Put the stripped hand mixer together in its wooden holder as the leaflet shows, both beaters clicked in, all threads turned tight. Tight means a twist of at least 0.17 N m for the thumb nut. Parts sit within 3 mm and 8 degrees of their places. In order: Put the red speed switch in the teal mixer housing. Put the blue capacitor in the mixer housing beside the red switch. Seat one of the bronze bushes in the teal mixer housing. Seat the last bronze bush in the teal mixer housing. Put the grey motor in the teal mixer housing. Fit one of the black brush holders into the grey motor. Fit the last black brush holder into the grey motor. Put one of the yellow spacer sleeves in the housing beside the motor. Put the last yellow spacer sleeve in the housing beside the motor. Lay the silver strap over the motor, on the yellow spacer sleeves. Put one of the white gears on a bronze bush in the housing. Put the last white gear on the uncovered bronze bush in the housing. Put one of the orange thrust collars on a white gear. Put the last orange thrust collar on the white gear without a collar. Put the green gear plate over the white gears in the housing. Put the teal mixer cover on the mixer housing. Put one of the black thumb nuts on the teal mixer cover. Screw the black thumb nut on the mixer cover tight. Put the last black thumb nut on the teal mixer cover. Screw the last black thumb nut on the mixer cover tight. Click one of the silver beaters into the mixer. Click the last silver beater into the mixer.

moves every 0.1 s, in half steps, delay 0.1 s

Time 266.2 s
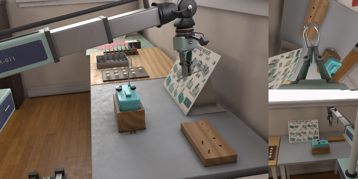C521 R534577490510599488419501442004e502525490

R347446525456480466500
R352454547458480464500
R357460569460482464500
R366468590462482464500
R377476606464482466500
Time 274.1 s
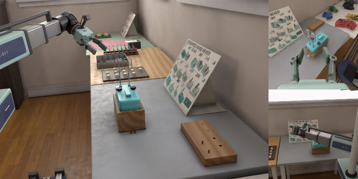C521 R453569556569553451442500419060e405541561

hold
hold
hold
hold
hold
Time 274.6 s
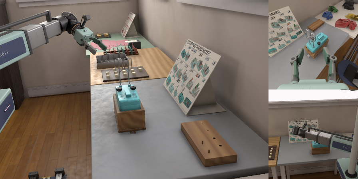C521 R453569556569553451442500419060e405541561

done
